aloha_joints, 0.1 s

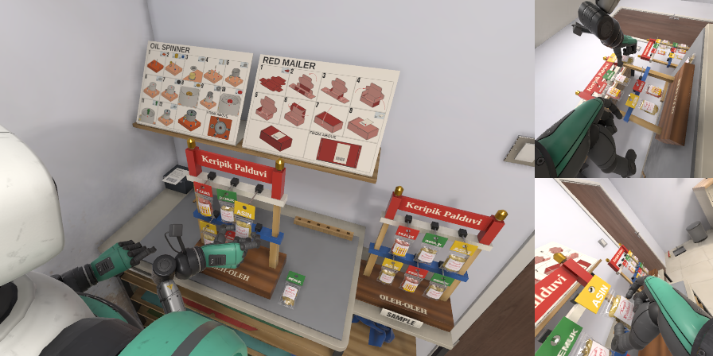R joints 5 2 -50 111 -77 -92 153, 445 -66 290, 99 1 -16, 1 -100 0, 31, tips 15 15 110, 16 77 109, 6 45 63, -10 43 56, -22 42 51. L joints -47 20 8 125 -50 24 35, 342 209 163, 84 -8 -54, -35 67 -66, 39, tips 15 -9 115, 15 -84 116, 6 -43 74, -10 -40 66, -21 -39 59. Torso joints 420. Base. Camera -19 -302 841, 76 29 -59, 37 -93 3
[-0.815, 0.342, 0.143, 2.190, -0.878, 0.426, 0.616, 0.41, 0.015, -0.009, 0.115, 0.015, -0.084, 0.116, 0.006, -0.043, 0.074, -0.010, -0.040, 0.066, -0.021, -0.039, 0.059, 0.082, 0.042, -0.875, 1.932, -1.347, -1.598, 2.669, 0.32, 0.015, 0.015, 0.110, 0.016, 0.077, 0.109, 0.006, 0.045, 0.063, -0.010, 0.043, 0.056, -0.022, 0.042, 0.051, 0.420, 0.000, 0.000, 0.000]

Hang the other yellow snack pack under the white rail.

[-0.816, 0.341, 0.143, 2.190, -0.878, 0.426, 0.615, 0.42, 0.015, -0.009, 0.115, 0.014, -0.084, 0.116, 0.006, -0.044, 0.074, -0.010, -0.040, 0.066, -0.022, -0.039, 0.059, 0.075, 0.050, -0.873, 1.955, -1.336, -1.594, 2.653, 0.16, 0.016, 0.021, 0.109, 0.017, 0.072, 0.108, 0.006, 0.045, 0.063, -0.010, 0.043, 0.055, -0.021, 0.042, 0.051, 0.420, 0.000, 0.000, 0.000]
